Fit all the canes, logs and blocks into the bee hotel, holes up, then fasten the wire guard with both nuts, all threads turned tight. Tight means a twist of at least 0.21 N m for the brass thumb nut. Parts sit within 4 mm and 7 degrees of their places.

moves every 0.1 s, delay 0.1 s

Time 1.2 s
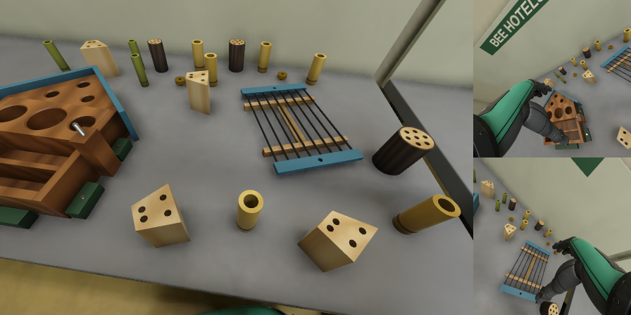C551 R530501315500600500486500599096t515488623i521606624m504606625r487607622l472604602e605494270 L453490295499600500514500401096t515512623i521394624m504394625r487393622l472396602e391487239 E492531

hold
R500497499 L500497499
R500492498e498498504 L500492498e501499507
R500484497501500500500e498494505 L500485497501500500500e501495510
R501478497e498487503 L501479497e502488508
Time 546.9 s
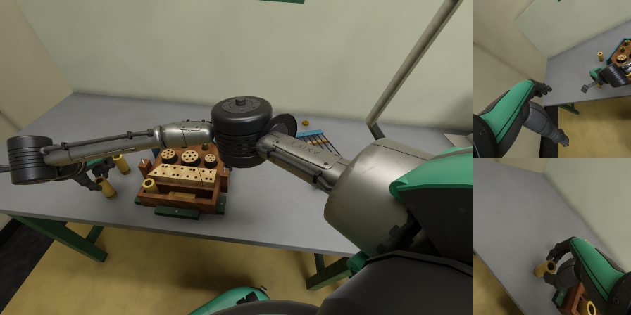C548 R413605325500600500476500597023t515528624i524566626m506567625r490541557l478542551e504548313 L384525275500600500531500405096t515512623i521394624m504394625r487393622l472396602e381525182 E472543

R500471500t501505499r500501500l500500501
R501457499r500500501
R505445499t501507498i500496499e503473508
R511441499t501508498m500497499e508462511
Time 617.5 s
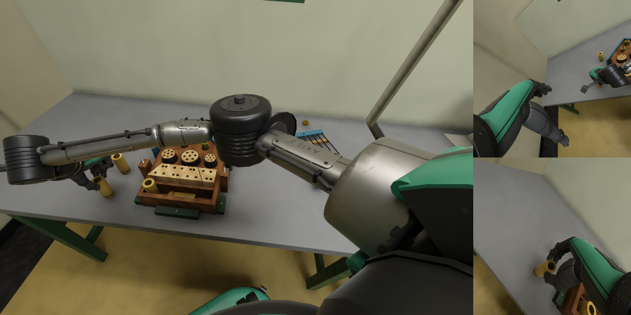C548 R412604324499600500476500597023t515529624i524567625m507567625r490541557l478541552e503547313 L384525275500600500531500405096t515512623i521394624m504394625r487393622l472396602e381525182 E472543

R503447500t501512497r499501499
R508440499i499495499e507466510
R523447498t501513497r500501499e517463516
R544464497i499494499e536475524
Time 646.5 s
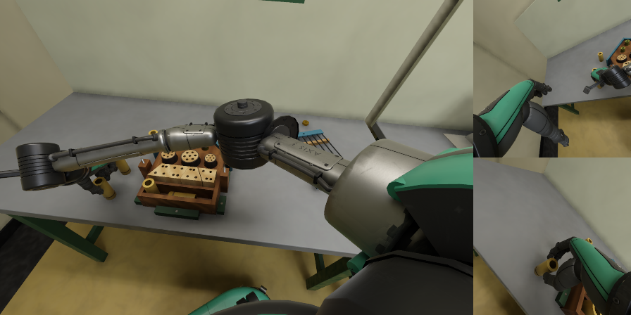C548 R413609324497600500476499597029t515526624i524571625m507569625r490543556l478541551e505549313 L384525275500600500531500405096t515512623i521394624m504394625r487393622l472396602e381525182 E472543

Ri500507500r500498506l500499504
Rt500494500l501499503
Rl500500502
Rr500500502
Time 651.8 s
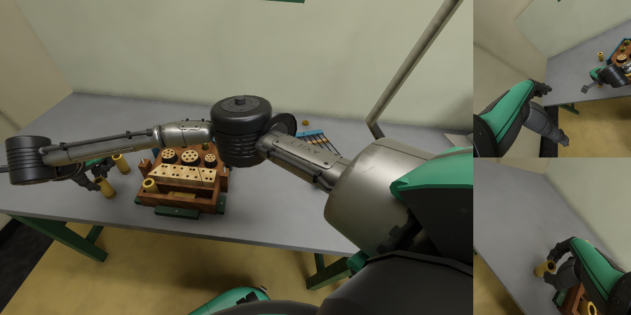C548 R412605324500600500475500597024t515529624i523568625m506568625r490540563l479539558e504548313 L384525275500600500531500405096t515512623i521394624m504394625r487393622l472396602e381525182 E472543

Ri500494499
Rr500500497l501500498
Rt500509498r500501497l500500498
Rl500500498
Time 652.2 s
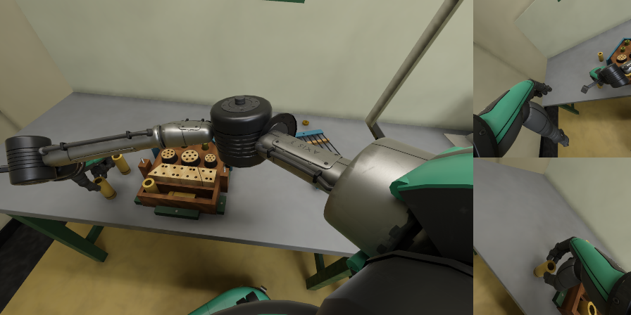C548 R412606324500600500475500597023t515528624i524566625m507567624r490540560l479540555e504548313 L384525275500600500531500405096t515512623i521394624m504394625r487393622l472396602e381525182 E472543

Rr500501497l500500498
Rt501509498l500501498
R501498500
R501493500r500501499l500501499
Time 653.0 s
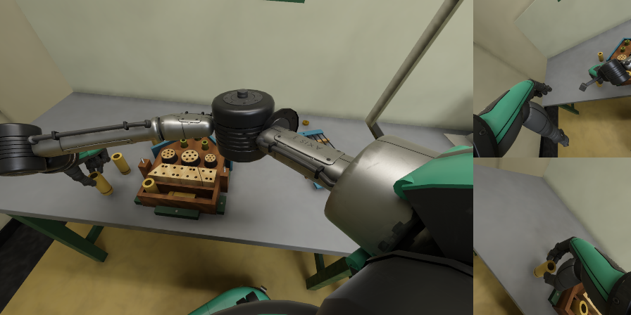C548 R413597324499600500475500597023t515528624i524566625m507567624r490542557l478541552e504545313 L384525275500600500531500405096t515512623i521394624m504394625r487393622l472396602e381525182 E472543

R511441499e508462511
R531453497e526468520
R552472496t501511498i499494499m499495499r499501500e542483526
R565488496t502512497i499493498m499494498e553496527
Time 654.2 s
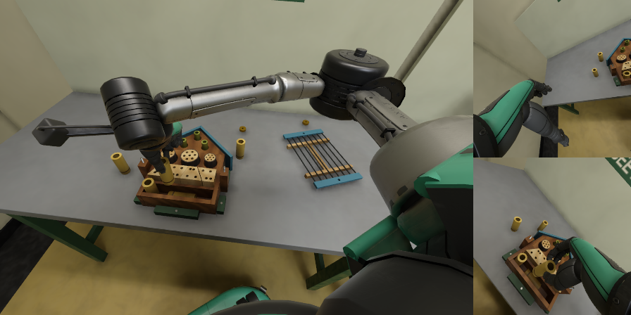C548 R461580321499600500475500597023t515528624i524566625m506566625r489543556l478542551e547535330 L384525275500600500531500405096t515512623i521394624m504394625r487393622l472396602e381525182 E472543

R501504500t500509498i499495499m501497499
Rt501508498i499496499
R501501500t501506499m500498500
Rt501505499i499497499m500499500r500500501l501499501
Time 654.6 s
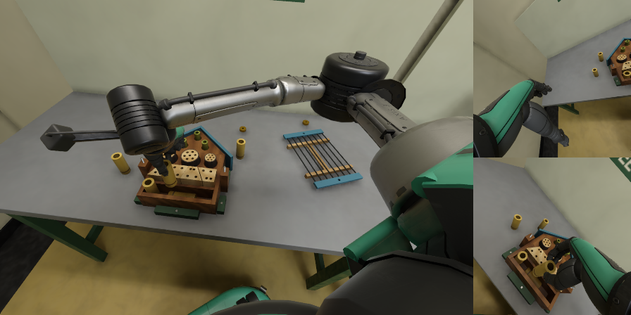C548 R462582321500600500475500597023t515528624i524566625m507566625r489543556l478542551e548536330 L384525275500600500531500405096t515512623i521394624m504394625r487393622l472396602e381525182 E472543

Rt500505499m500498500r500499502l501499502
Rt500505499
Rr500499502
R500500500t500504499m500498499l501499501
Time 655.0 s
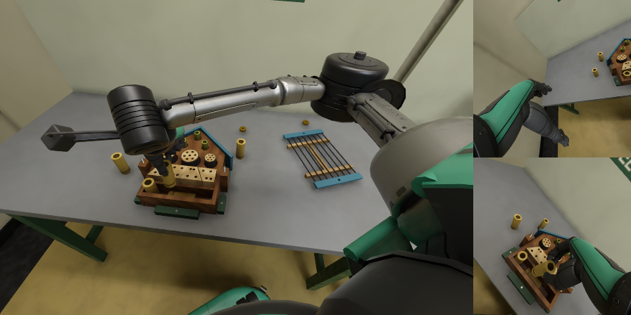C548 R462582321500600500475500597024t515527625i523566625m506566626r490542558l478541552e548536330 L384525275500600500531500405096t515512623i521394624m504394625r487393622l472396602e381525182 E472543

R500502500500500498500l501499501
R500505500500500497500r500500501l500500501
R500508500t500506499l500500501
R500511500t501507498m500498499
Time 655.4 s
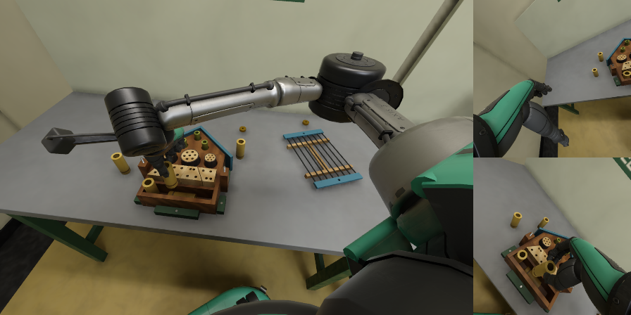C548 R462584321502600500475501597024t515527625i523566625m506566625r490542559l478540554e547536330 L384525275500600500531500405096t515512623i521394624m504394625r487393622l472396602e381525182 E472543

R499512500t501508498i500496499m500497499r500500499l501500499
R498511500r500501498
R498507500t501509498i499495499m500496499l500501498
R498504500r500501498
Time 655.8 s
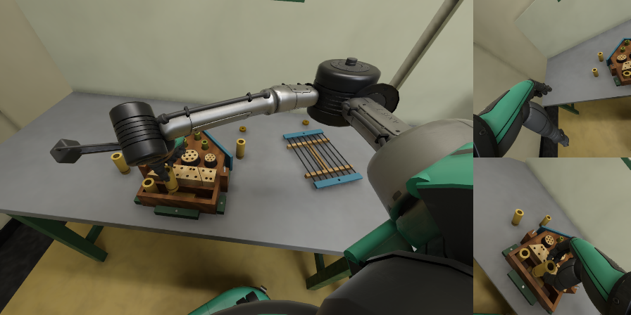C548 R462588321502600499475501597023t515528624i524566625m506566625r490542558l479540553e546539330 L384525275500600500531500405096t515512623i521394624m504394625r487393622l472396602e381525182 E472543

Rr500501498l500501499
R500501500l500501499
hold
hold
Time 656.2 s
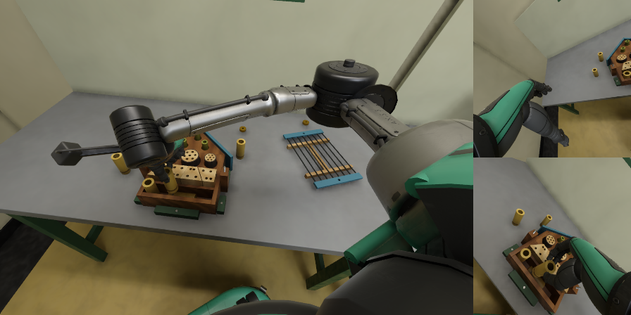C548 R461589321502600500475501597023t515528624i523566625m506566625r490543556l478542551e546539330 L384525275500600500531500405096t515512623i521394624m504394625r487393622l472396602e381525182 E472543

hold
R500501500501500501500t501508498m500497499
R500502500501500502500
R500505500
R500507500
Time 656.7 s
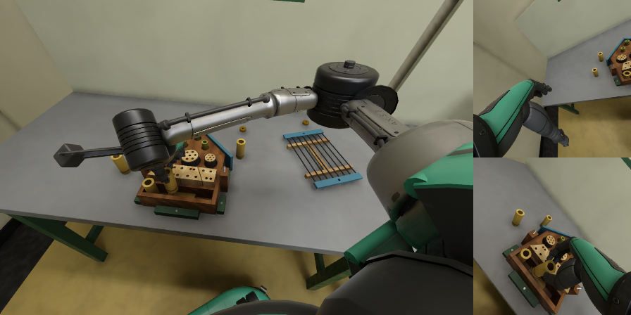C548 R461590321501600500475500597023t515528624i523566625m506566625r490543556l478542551e546540330 L384525275500600500531500405096t515512623i521394624m504394625r487393622l472396602e381525182 E472543

R500508500
R500507500
hold
hold
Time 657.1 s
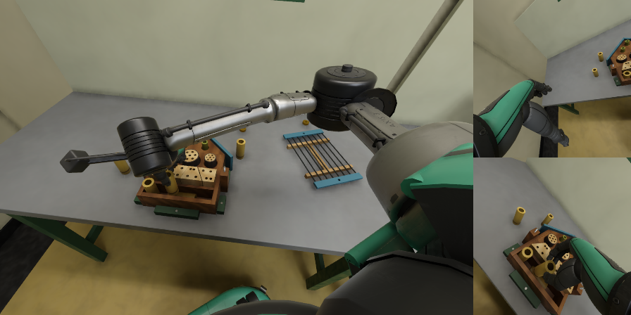C548 R461593321501600500475500597023t515528624i523566625m506566625r490543556l478542551e546541330 L384525275500600500531500405096t515512623i521394624m504394625r487393622l472396602e381525182 E472543

hold
R500505499
R500510499501501500500e499501500
R501516499
R500516500
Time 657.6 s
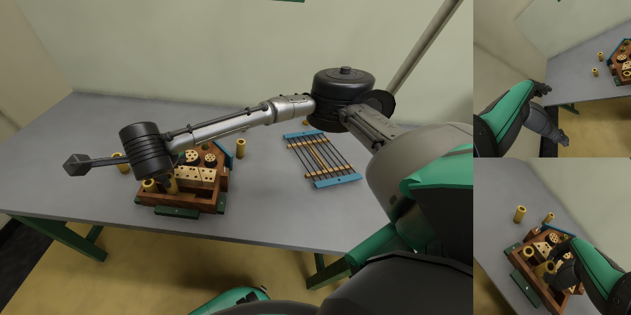C548 R461595321501600501476499597023t515528624i523566625m506566625r490543556l478542551e546542329 L384525275500600500531500405096t515512623i521394624m504394625r487393622l472396602e381525182 E472543

R501512500
R501506500
hold
hold
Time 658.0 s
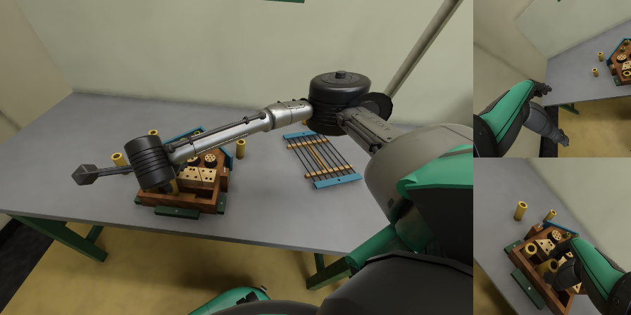C548 R461600321501600501476499597023t515528624i523566625m506566625r490543556l478542551e546544329 L384525275500600500531500405096t515512623i521394624m504394625r487393622l472396602e381525182 E472543

hold
R500495500
R500488500
R500480500
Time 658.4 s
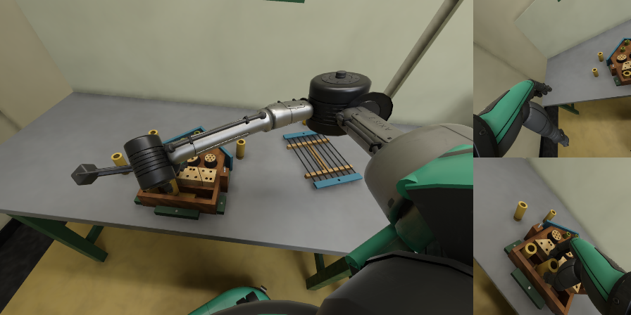C548 R461599321501600501476499597023t515528624i523566625m506566625r490543556l478542551e546543329 L384525275500600500531500405096t515512623i521394624m504394625r487393622l472396602e381525182 E472543

R500476500
R500480500
R500488500
R500494500
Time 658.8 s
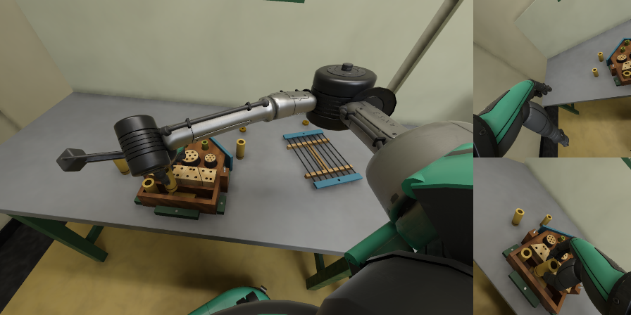C548 R461591321501600501476499597023t515528624i523566625m506566625r490543556l478542551e546541330 L384525275500600500531500405096t515512623i521394624m504394625r487393622l472396602e381525182 E472543

R500497500
R500498500
hold
hold
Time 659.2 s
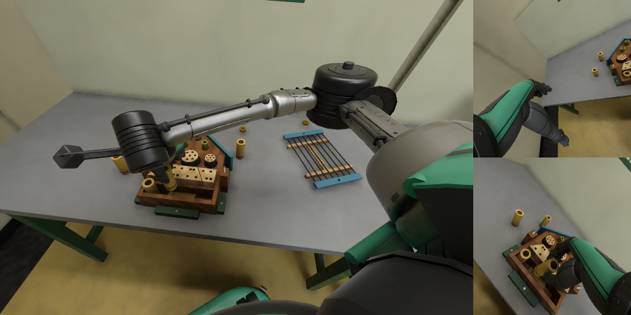C548 R461589321501600501476499597023t515528624i523566625m506566625r490543556l478542551e546540330 L384525275500600500531500405096t515512623i521394624m504394625r487393622l472396602e381525182 E472543

hold
R500492500e500493501
R498482500e498489501
R486471501e485486500
R470466502e472485499
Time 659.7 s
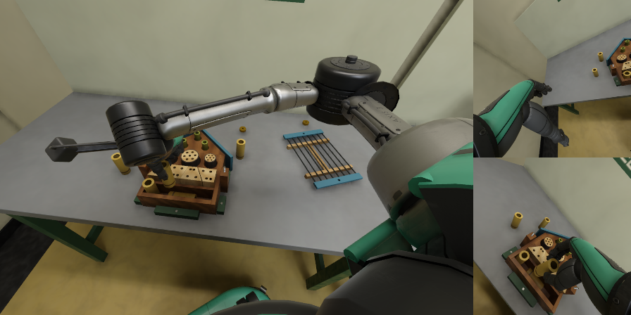C548 R460585321500600501476499597023t515528624i523566625m506566625r490543556l478542551e546538330 L384525275500600500531500405096t515512623i521394624m504394625r487393622l472396602e381525182 E472543

R451474502499499500500e456488495
R438486504e446492489
R432496504e443496484
R431501505500500501500e442498478
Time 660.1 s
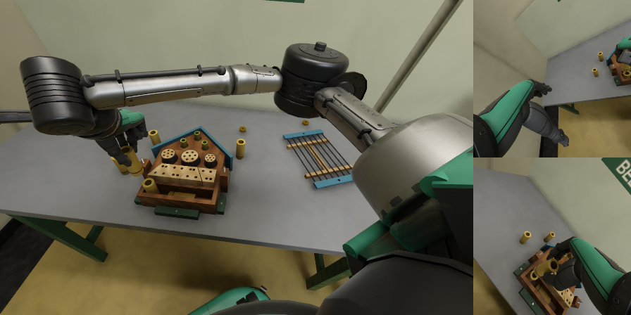C548 R440576323501600500476500597023t515528624i523566625m506566625r490543556l478542551e529533328 L384525275500600500531500405096t515512623i521394624m504394625r487393622l472396602e381525182 E472543

R434511504e446503474
R441522504t500508498i499494498e451508471
R463542503e470518479
R485556502e489526489
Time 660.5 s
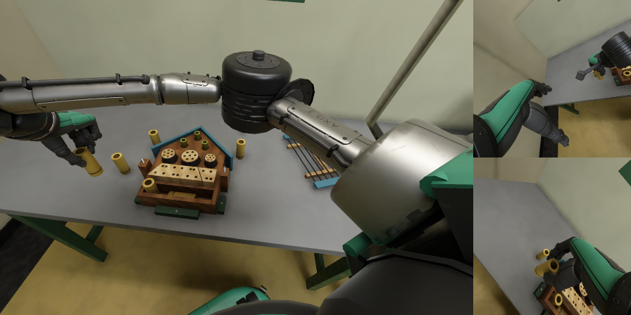C548 R415582324501600500476501597023t515528624i523566625m506566625r490543556l478542551e507533317 L384525275500600500531500405096t515512623i521394624m504394625r487393622l472396602e381525182 E472543

R498557501t500509498m500497499e498527495
R501547500t501511498i499494499m500496499e501527496
R501531500e502522497
R501518500e502516498
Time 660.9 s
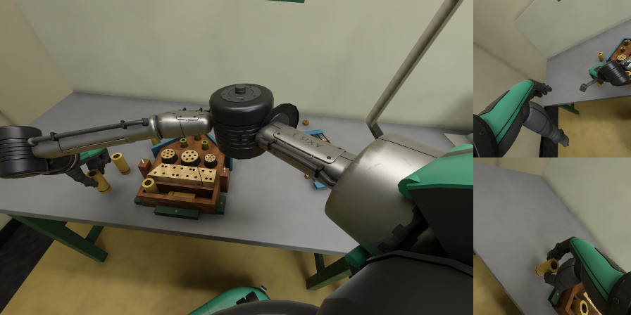C548 R413602324500600500475500597023t514528624i523566625m506566625r490543556l478542551e503543313 L384525275500600500531500405096t515512623i521394624m504394625r487393622l472396602e381525182 E472543

R500508500t501509498e501508498
R500504500t501506498i500495498m500498499
Rt501505499i500496499l501499500
Rt501504499i500497499m500499499r500499501l501499501
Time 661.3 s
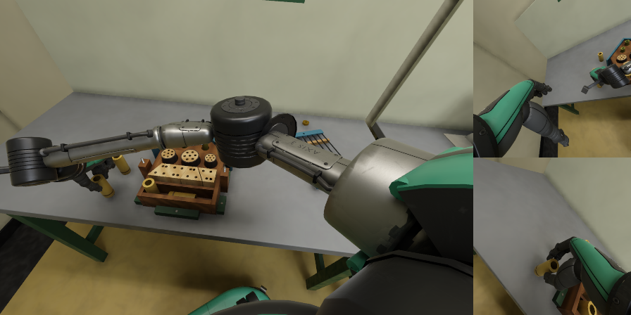C548 R413606324500600500476500597023t514528624i524566625m506566625r490543556l478542551e504548313 L384525275500600500531500405096t515512623i521394624m504394625r487393622l472396602e381525182 E472543

R501500500t501506499m500498500r500499502l501499502
Rt502508498i499495499m500497499r500499501l500500501
Rr500500499
Rl500501499
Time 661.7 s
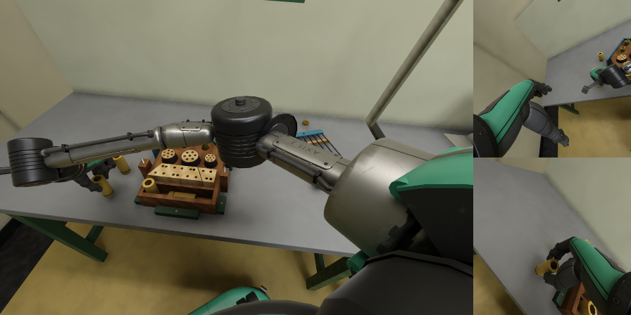C548 R413606324500600500475500597023t515528624i524566625m506566625r490542558l478541552e504548313 L384525275500600500531500405096t515512623i521394624m504394625r487393622l472396602e381525182 E472543

R500500500r500501499
R500502501
R500504500499500499500
R500505500
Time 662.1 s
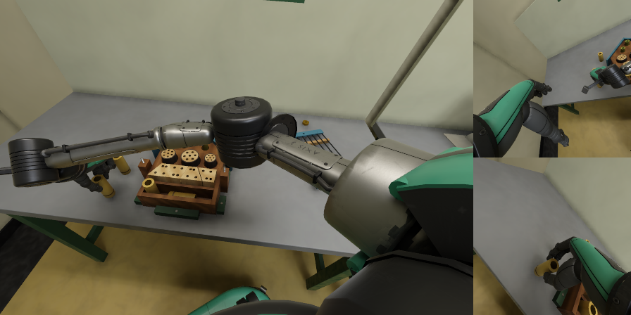C548 R413607325500600500476500597023t515528624i524566625m506566625r490543557l478542552e504548313 L384525275500600500531500405096t515512623i521394624m504394625r487393622l472396602e381525182 E472543

R499504500
R500503500
hold
R500501500
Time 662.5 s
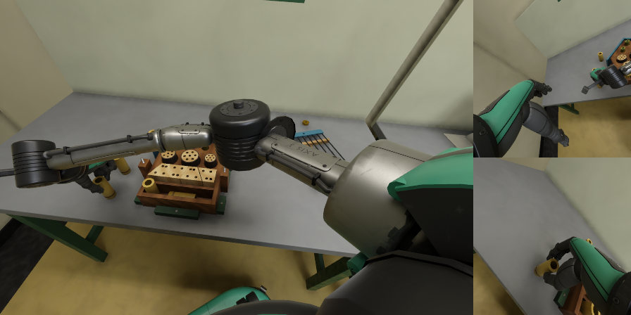C548 R413608325501600499476501597023t515528624i524566625m506566625r490543557l478542552e503549312 L384525275500600500531500405096t515512623i521394624m504394625r487393622l472396602e381525182 E472543

R500500500
hold
hold
Rt500506499r500500499l500500499
Rt500502500i500498500m500499500l500500499
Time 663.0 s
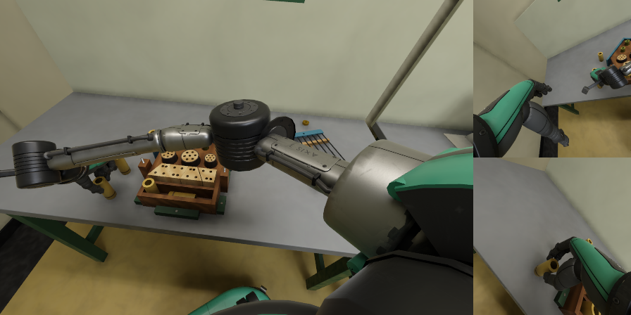C548 R413609325501600500476501597023t515528624i524566625m506566625r490543557l478542552e503549312 L384525275500600500531500405096t515512623i521394624m504394625r487393622l472396602e381525182 E472543

Rt500499500i500501500m500501500r500500501l500500501
Rt500499500i500502500m500502500r500500501l500500501
Rt500498500i500502500m500502500
Rt500498500i500503500m500503500
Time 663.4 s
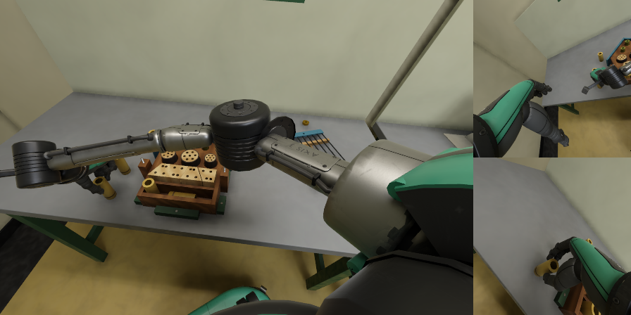C548 R413609325501600500476501597027t515526624i524568625m506567625r490543557l478542552e503549312 L384525275500600500531500405096t515512623i521394624m504394625r487393622l472396602e381525182 E472543

Rt500495500i500506500m500506500r500499501l501499501
Rt500490500i500511500m500511500r500500503l500500502
Rt500490500m500510500r500498506l501498504
Rr500499504l500499503
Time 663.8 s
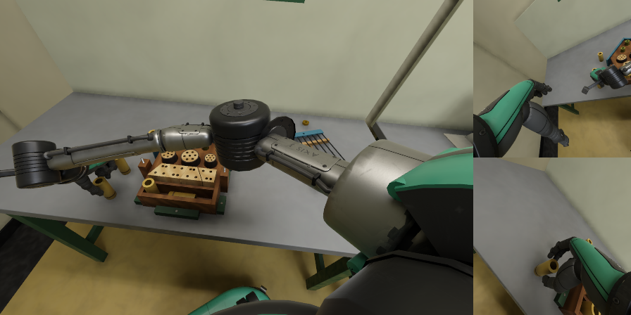C548 R413609325501600500476501597042t515519625i524576625m506576625r490542559l478541553e503549312 L384525275500600500531500405096t515512623i521394624m504394625r487393622l472396602e381525182 E472543

Rr499500503l501497504
Rr500500502
Rr500500502l501499503
Rr500500502
Rr500500502
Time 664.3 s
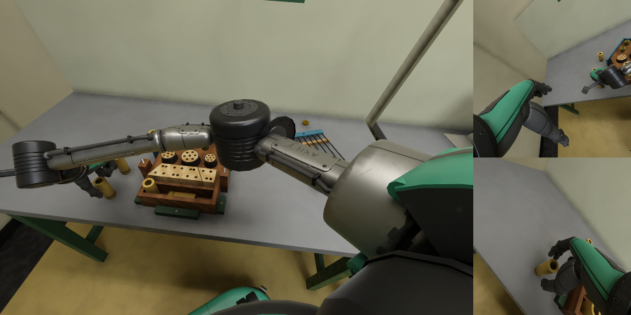C548 R413609325501600500476501597051t515514624i524580625m506580625r490541564l479538559e503549312 L384525275500600500531500405096t515512623i521394624m504394625r487393622l472396602e381525182 E472543

Rr500499501
Rr500499501
R500499500
R500493500
R500484500
R500469500
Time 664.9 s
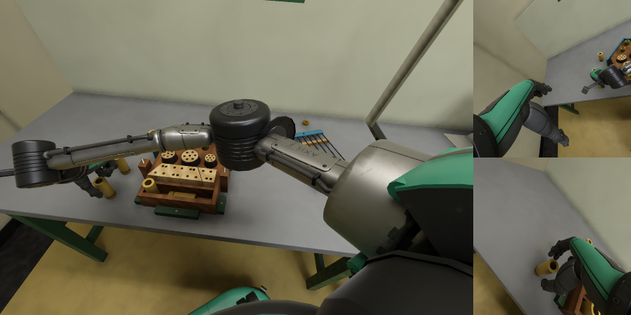C548 R413608325501600499476501597051t515514624i524580625m506580625r490540566l479539559e503549312 L384525275500600500531500405096t515512623i521394624m504394625r487393622l472396602e381525182 E472543

R500458500
R500456500e501479505
R501462500500500501500e501481505
R501472500
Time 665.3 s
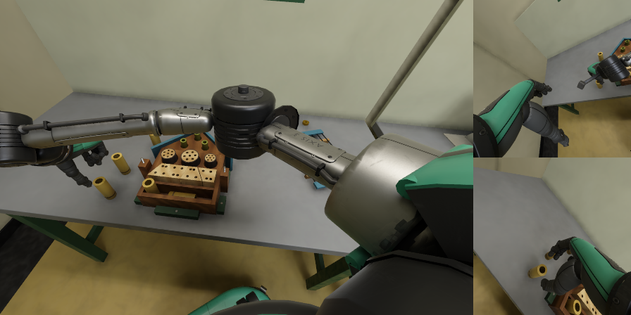C548 R413593325501600500476500597051t515514624i524580625m506580625r490540566l479539559e504543314 L384525275500600500531500405096t515512623i521394624m504394625r487393622l472396602e381525182 E472543

R500483500
R500492500
hold
hold
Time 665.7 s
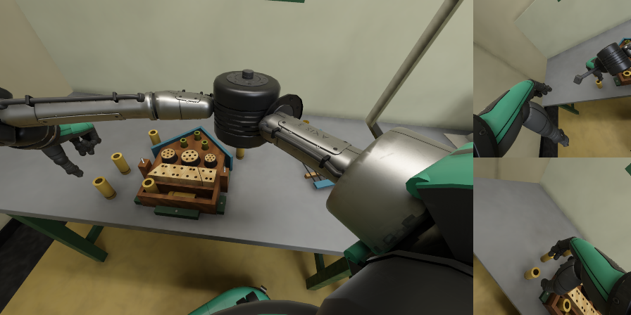C548 R413585325500600500476500597051t515514624i524580625m506580625r490540566l479539559e504539315 L384525275500600500531500405096t515512623i521394624m504394625r487393622l472396602e381525182 E472543

hold
R500506499t501501500i500499500
R499514499501500500500t501506500i500497500m500497500r500500499
R499523499t500502500i500498500m500498500r500500501
R500527499t500502500r499500500
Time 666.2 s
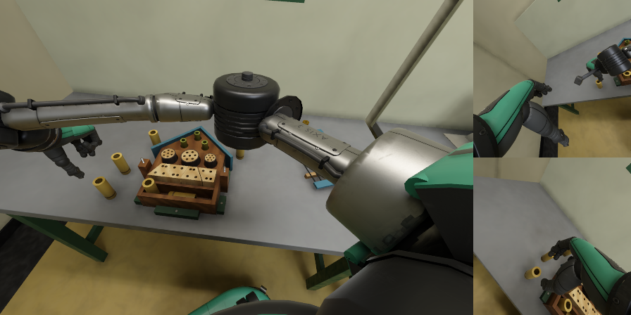C548 R413587325500600500476500597049t515515624i524579625m506580625r490540566l479539559e504540314 L384525275500600500531500405096t515512623i521394624m504394625r487393622l472396602e381525182 E472543

R501522500t500506499i499496499m500496499r500500499l500501499
R500514500t500501500i500499500m500499500r500500499l500501500
R500506500t500505500i500497500m500497500
R500503499t500497500i500501500m500500501r500500501l500500501
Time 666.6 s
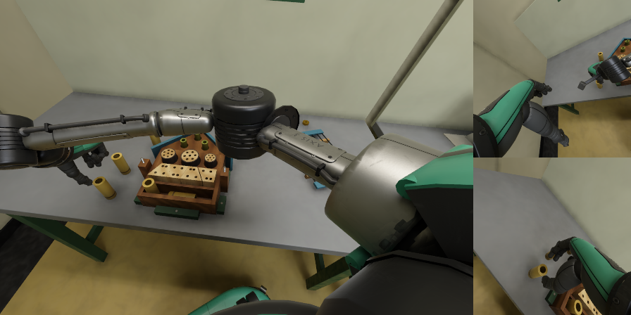C548 R413596324500600500475500597040t515520624i523575625m506576625r490540565l479539559e504544314 L384525275500600500531500405096t515512623i521394624m504394625r487393622l472396602e381525182 E472543

R501501500
Ri500501500m500501500
hold
R500500500
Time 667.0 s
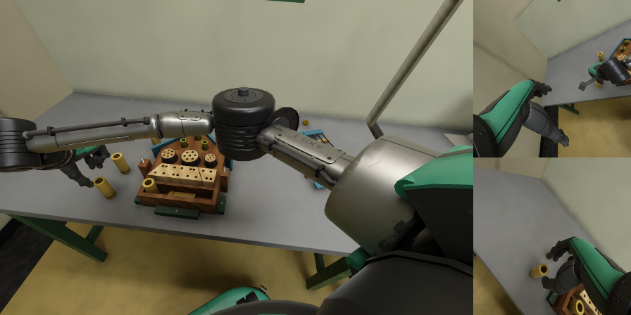C548 R413597324500600500476500597044t515517624i524576625m506576625r490540566l478539560e504545314 L384525275500600500531500405096t515512623i521394624m504394625r487393622l472396602e381525182 E472543

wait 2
R500505500500501500500
R500511500t500505500i500498500m500498500r500500499l501500499
R500516500t500502500r500499500l501500500e499504498
R500516500t500502500i500499500m500499500r500499500
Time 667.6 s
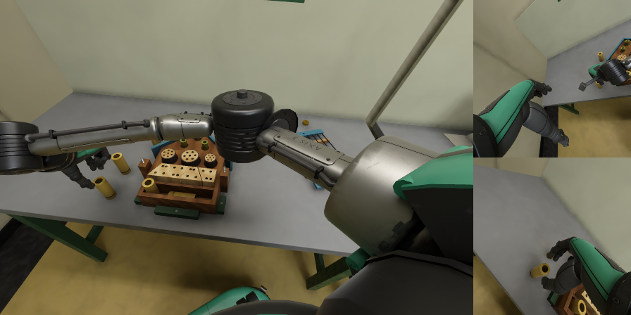C548 R413599324500600500476500597043t515518624i524575625m506576625r490540566l479539559e503546313 L384525275500600500531500405096t515512623i521394624m504394625r487393622l472396602e381525182 E472543

R500513500t500506499i500497500m500497499r500500499l500500499
R500510499t500503500i500496500m500496500r500501500l500500501
Rt500503500i500498500m500498500l500499500
Rt500499501l500500501
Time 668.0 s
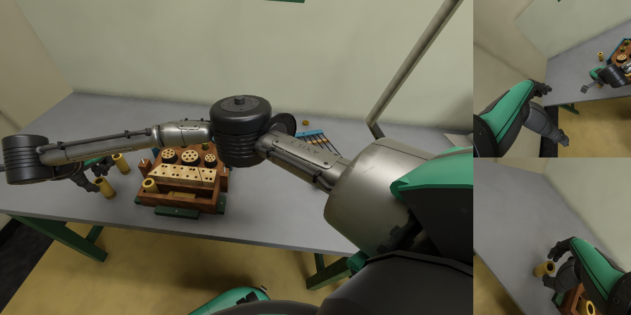C548 R413605324500600500476500597034t515523624i524572625m506572625r490540565l479539559e503548312 L384525275500600500531500405096t515512623i521394624m504394625r487393622l472396602e381525182 E472543

Rt500501500i500499500m500499500
Rt500506499i500497500m500497499r500500498l500501498
Rt500504500i500496500m500496500r500499500l501500500
Rt500503500i500496500m500496500r500500501
Rt500501501i500496500m500496501r500500501l500500501
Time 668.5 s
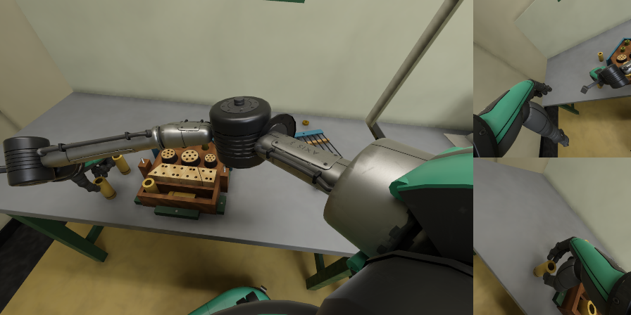C548 R412605324500600500476500597027t515527624i524569625m506569625r490540565l479540559e503548312 L384525275500600500531500405096t515512623i521394624m504394625r487393622l472396602e381525182 E472543

Rt500502500i500499500m500500499
Rt501508498i500498499m500499499r500500497l500500498
Rt501514496i499496499m500496498
Rt501512497r500500497l501500497
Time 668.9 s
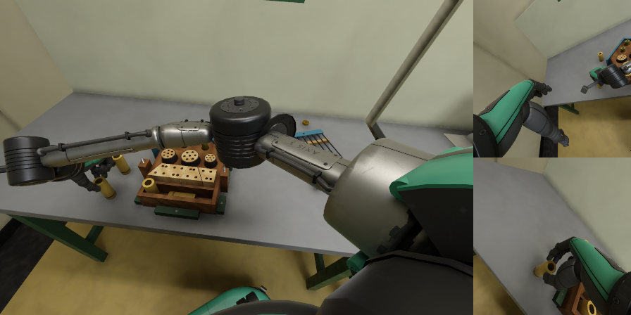C548 R412605324500600500476500597025t515527624i524567625m506568625r490540565l479539559e503548312 L384525275500600500531500405096t515512623i521394624m504394625r487393622l472396602e381525182 E472543

Rt501511497i499493498m500493498r500500497
Ri499492498r500500497l501501497
Rt500511497r500500497
Rr500500497l500500498
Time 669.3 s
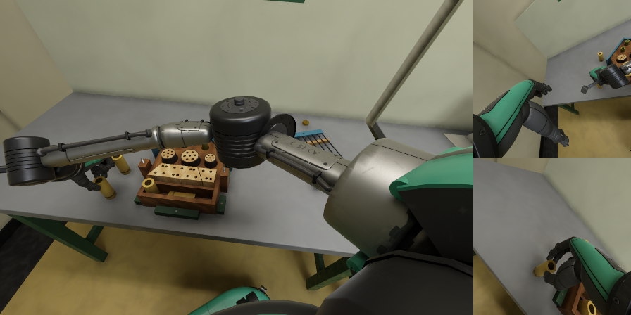C548 R412605324500600500476500597023t516529624i524567625m506567625r490540562l479540556e503548312 L384525275500600500531500405096t515512623i521394624m504394625r487393622l472396602e381525182 E472543

Rl500500498
Rt501512497r500501497l500500498
hold
Rl500501498
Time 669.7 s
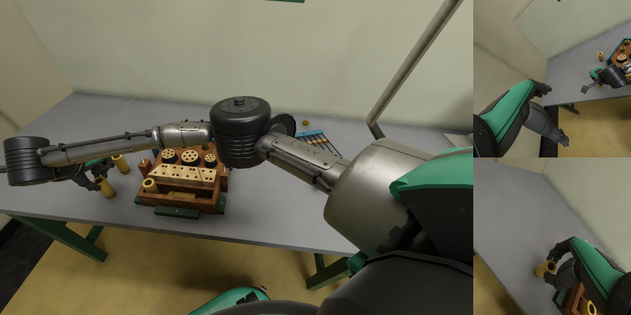C548 R412605324500600500476500597023t515529624i524566625m506567625r490540558l479540553e503548312 L384525275500600500531500405096t515512623i521394624m504394625r487393622l472396602e381525182 E472543

hold
R501496500r499501499
R501491500
R500479500
R500464500r500502499l500501500
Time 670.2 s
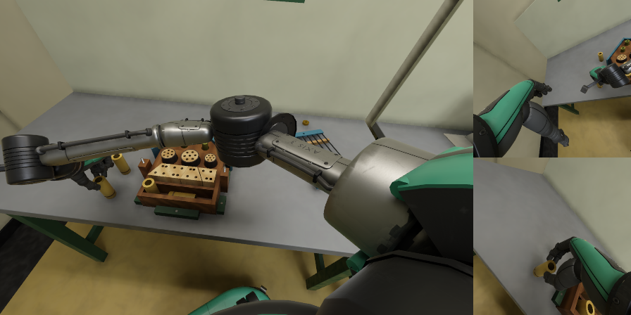C548 R413604324500600500476500597023t515529624i524566625m506567625r490542556l478541551e504547313 L384525275500600500531500405096t515512623i521394624m504394625r487393622l472396602e381525182 E472543

R503450500e502475507
R506440500e504466509
R520445498e516465515
R542462496e534477523
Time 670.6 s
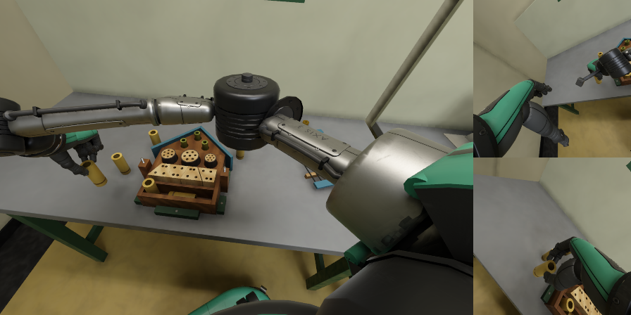C548 R414586324500600501477499597023t515529624i524566625m506567625r490543556l478542551e505538315 L384525275500600500531500405096t515512623i521394624m504394625r487393622l472396602e381525182 E472543

R560481496e549490528
R568493496e556500526
R568500496e557504521
R566503495e557504515
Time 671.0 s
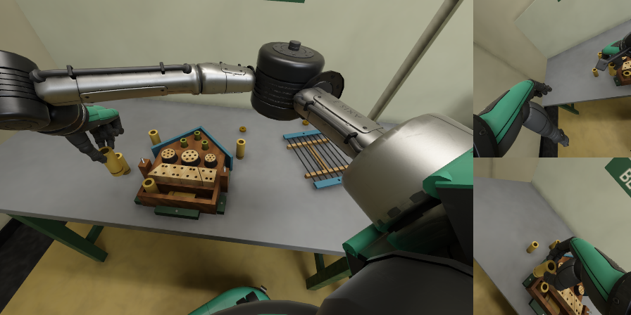C548 R434575323499600501476499597023t515529624i524566625m506567625r490543556l478542551e522532325 L384525275500600500531500405096t515512623i521394624m504394625r487393622l472396602e381525182 E472543

R558509495e551506510
R547514496e542507505
R531517498
R516514499
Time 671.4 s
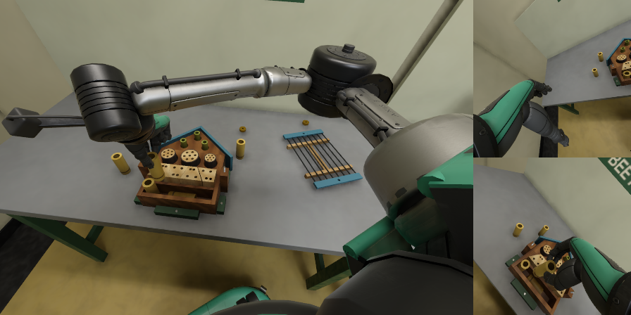C548 R458577321499600501476499597023t515529624i524566625m506567625r490543556l478542551e543534330 L384525275500600500531500405096t515512623i521394624m504394625r487393622l472396602e381525182 E472543

R506510499
R501506500
R500504500
hold
